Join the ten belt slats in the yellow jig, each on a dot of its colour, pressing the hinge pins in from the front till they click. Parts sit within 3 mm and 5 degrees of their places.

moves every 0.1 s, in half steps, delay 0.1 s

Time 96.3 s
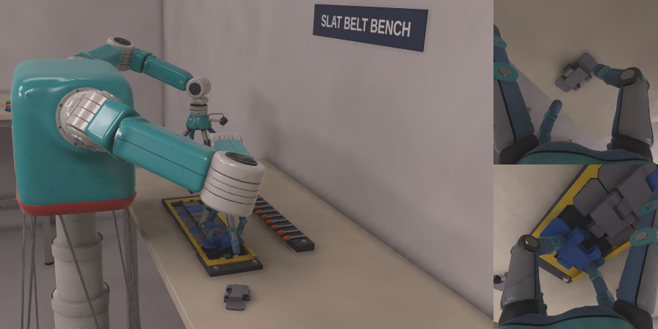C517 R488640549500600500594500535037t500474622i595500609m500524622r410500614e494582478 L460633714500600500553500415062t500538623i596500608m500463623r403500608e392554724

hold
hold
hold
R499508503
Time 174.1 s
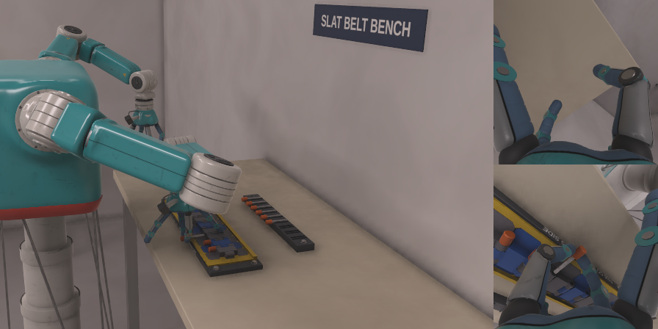C517 R465645560505600502466500594007t500491623i593500611m500511623r413500616e484586491 L418626694500600500406500465062t500537623i597500608m500462623r404500608e355545717

hold
hold
Rr498500498
Ri502500498r498500498
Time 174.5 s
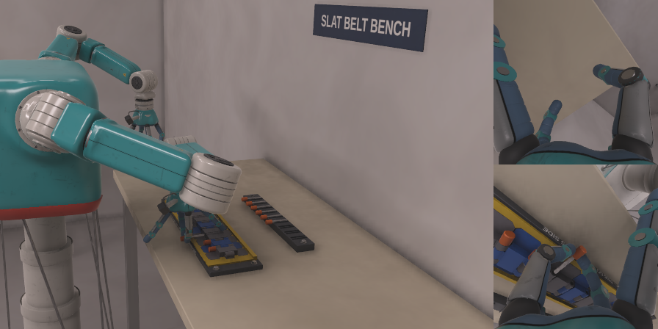C517 R465645560505600502466500594007t500491623i594500611m500511623r409500613e484586491 L418626694500600500406500465062t500537623i597500608m500462623r404500608e355545717

Ri502500498r498500498
Rr496500497
Ri502500498r496500496
Ri502500498
Ri502500498r498500498
hold
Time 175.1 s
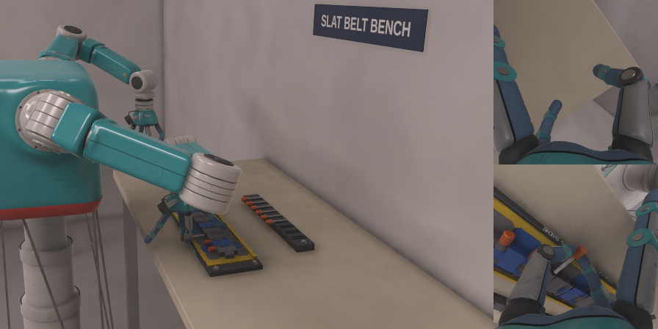C517 R465645560505600502466500594007t500491623i592500612m500511623r405500610e484586491 L418626694500600500406500465062t500537623i597500608m500462623r404500608e355545717

hold
R500498500497502505500
R501498502497504509500
hold
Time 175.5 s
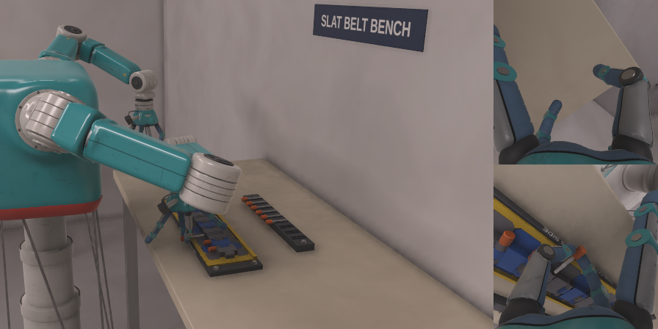C517 R465645560504600501466500594007t500491623i591500613m500511623r403500608e484586491 L418626694500600500406500465062t500537623i597500608m500462623r404500608e355545717

hold
hold
hold
R500498500
R503498501
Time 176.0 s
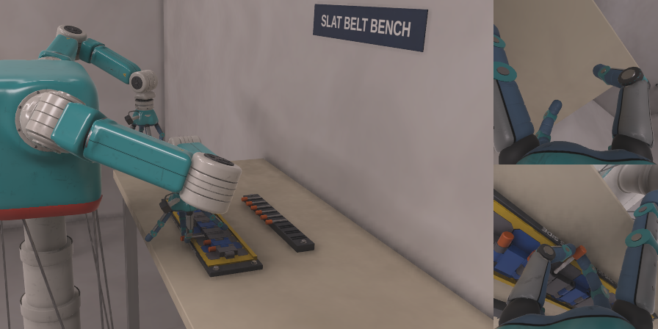C517 R465645561501600500467500595007t500491623i591500613m500511623r403500608e484586491 L418626694500600500406500465062t500537623i597500608m500462623r404500608e355545717

R507498502
R509498503
R512496505
R510496505
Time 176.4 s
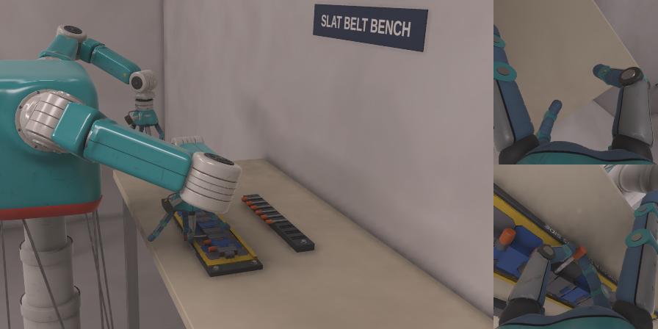C517 R467645561501600500467500595007t500491623i591500613m500511623r403500608e484586491 L418626694500600500406500465062t500537623i597500608m500462623r404500608e355545717

R505498503
R502498499
hold
hold
